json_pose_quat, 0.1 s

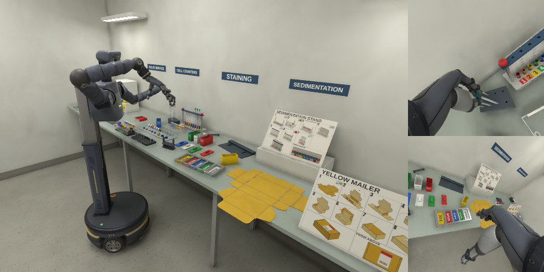R 425 -331 496, 0 0 -100, 100 0 0, 96, tips 15 -12 123, 21 106 124, 4 106 125, -13 107 122, -28 104 102. L 509 637 221, 0 0 -100, -82 -58 0, 4, tips 14 -36 125, 24 -54 125, 7 -57 126, -10 -41 61, -21 -40 55. Base. Camera 512 -1730 777, 14 92 -36, 99 -14 2
{"right": {"position": [0.425, -0.331, 0.496], "rotation": [0.001, 0.706, 0.709, 0.000], "gripper": 0.096, "thumb": [0.015, -0.012, 0.123], "index": [0.021, 0.106, 0.124], "middle": [0.004, 0.106, 0.125], "ring": [-0.013, 0.107, 0.122], "little": [-0.028, 0.104, 0.102]}, "left": {"position": [0.509, 0.637, 0.221], "rotation": [0.001, 0.888, -0.460, 0.000], "gripper": 0.004, "thumb": [0.014, -0.036, 0.125], "index": [0.024, -0.054, 0.125], "middle": [0.007, -0.057, 0.126], "ring": [-0.010, -0.041, 0.061], "little": [-0.021, -0.040, 0.055]}, "base": [0.000, 0.000, 0.000]}

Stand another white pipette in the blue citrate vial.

{"left": {"position": [0.509, 0.637, 0.228], "gripper": 0.000, "thumb": [0.014, -0.041, 0.123], "index": [0.023, -0.051, 0.124], "middle": [0.007, -0.054, 0.126]}}
